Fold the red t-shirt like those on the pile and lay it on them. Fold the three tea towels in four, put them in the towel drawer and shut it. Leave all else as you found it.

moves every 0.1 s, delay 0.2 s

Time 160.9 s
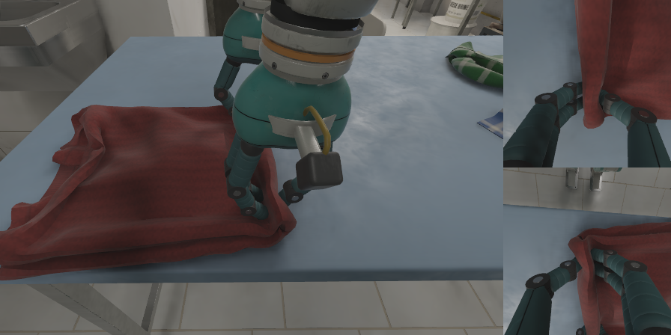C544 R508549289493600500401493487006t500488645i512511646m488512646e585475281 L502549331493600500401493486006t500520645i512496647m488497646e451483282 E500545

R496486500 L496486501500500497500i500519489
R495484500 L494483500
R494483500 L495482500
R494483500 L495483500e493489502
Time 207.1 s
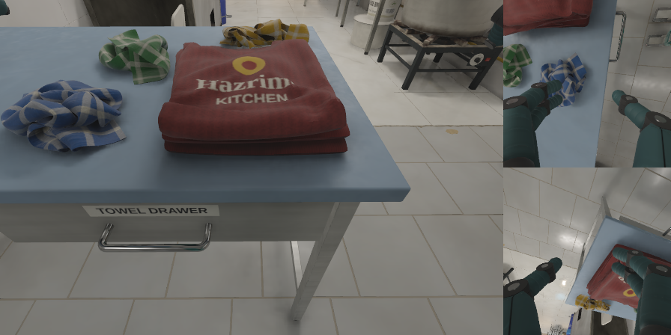C544 R564510302500595530408512463069t500456645i512542647m488542647e630457249 L442510301500596530500530404069t500544646i512458647m488458647e376454249 E500545

hold
hold
R493503503498502501500t500501500i500499500m500499500 L506503503499508502500t500499500i500501500m500501500
R486505507497504501500m500499500 L513505506498515503500m500501500
R484505509496504500500t500505500i500496500m500496500 L516506508497518503500t500495500i500504500m500504500
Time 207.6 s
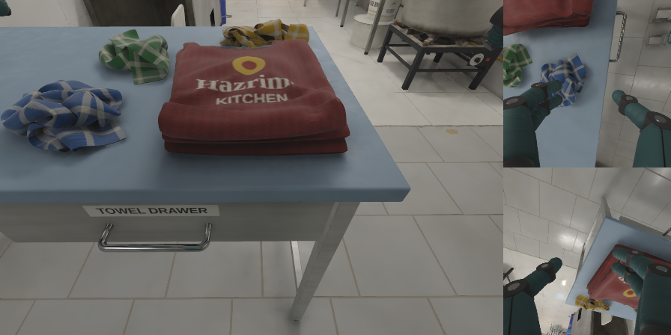C544 R564511302500596530408512463069t500456645i512542647m488542647e630457249 L442511302500596529499529404069t500544646i512458647m488458647e376454249 E500545

R484505508497504500500t500503500i500497500m500497500 L515505508497519502500t500497500i500503500m500503500
R484505507497505501500t500507500i500495500m500495500 L515505507497518502500t500493499i500506499m500506499
R484505507497505501500t500502500i500498500m500498500 L516505507497518503500t500498500i500502500m500502500
R485506508496504501500t500505500i500496500m500496500 L516505507498518503500t500495500i500504500m500504500e513502515
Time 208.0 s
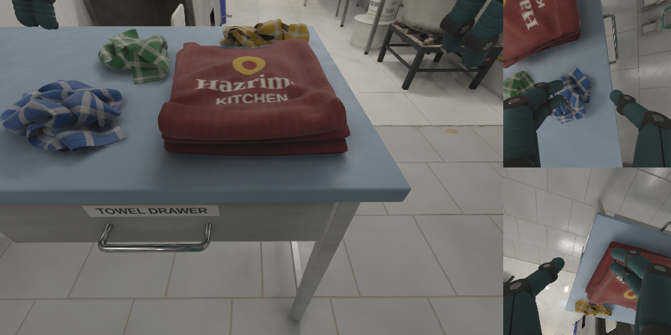C544 R557513305501597524406509468063t500460645i512540647m488540647e624461257 L449513305504597525471525407063t500540646i512461647m488461647e380456255 E500545

R485506508496504501500t500501500i500499500m500499500 L515506507498518502500t500499500i500500501m500500501e512501513
R484505508497505501500i500499500m500499500 L516505508497518502500i500501500m500501500
R484504507497505500500t500501500 L515505508497518503500t500499500
R484505507497504500500t500504500i500497500m500497500 L515505507497518503500t500499500i500502500m500502500
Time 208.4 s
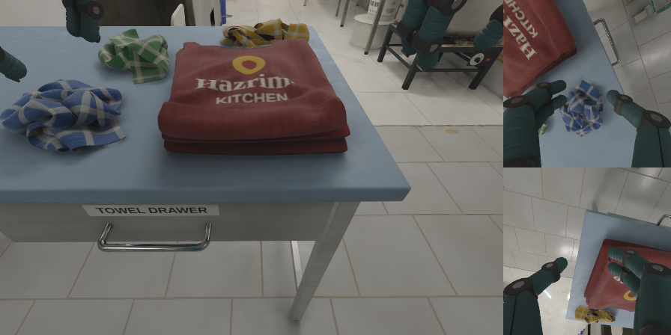C544 R549515309501598518403505476056t500464646i512537647m488537647e615465266 L457515308506598518443518420056t500536645i512463647m488463647e387458263 E500545

R484506508497504501500t500502500 L516505507497518502500t500498500i500503500m500503500
R484506508497505501500t500505499i500496499m500496499 L516506507497518502500t500496500i500503500m500503500
R484506507496505501500t500501500i500497500m500497500 L516506507498518503500t500498500i500503500m500503500
R484505507496504501500t500504500m500497500 L516505507498518503500t500495499i500504499m500504499
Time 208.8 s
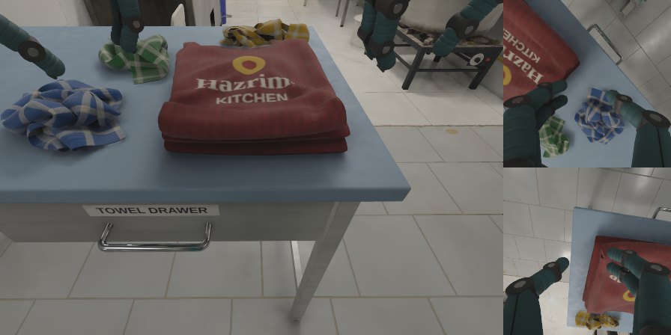C544 R542518312501599513402504482050t500467645i512534646m488534647e608467271 L464518311506599512423512438051t500534645i512466647m488466647e394460269 E500545

R484505508497504501500t500500501i500498500 L516505508497518502500t500499500i500503500m500503500
R484505508497504501500t500503500i500498500m500498500 L516505508497519502500t500496500i500503500m500503500
R484506507497504501500t500501500i500497500m500498500 L515506507497519503500t500499501
R484506507497505500500t500504499m500497500 L515506507498518503500t500496500i500503500m500503500
